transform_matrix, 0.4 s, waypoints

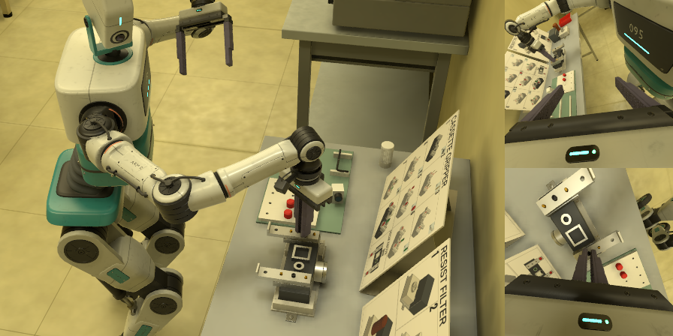R 525 -409 91, 0 0 -100, -60 80 0, 8. L 303 60 261, 1 -78 -63, -92 25 -32, 128. Base. Camera 368 -1552 1269, 3 76 -65, 100 -5 -2
right matrix: -0.799 -0.601 -0.003 0.525 -0.601 0.799 0.002 -0.409 0.001 0.004 -1.000 0.091; gripper: 0.008
left matrix: -0.403 -0.915 0.010 0.303 -0.581 0.247 -0.776 0.060 0.707 -0.318 -0.631 0.261; gripper: 0.128
base: 0.000 0.000 0.000

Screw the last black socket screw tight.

right matrix: -0.778 -0.628 -0.003 0.525 -0.628 0.778 0.003 -0.409 0.001 0.004 -1.000 0.091; gripper: 0.023
left matrix: -0.403 -0.915 0.010 0.303 -0.581 0.248 -0.776 0.060 0.707 -0.318 -0.631 0.261
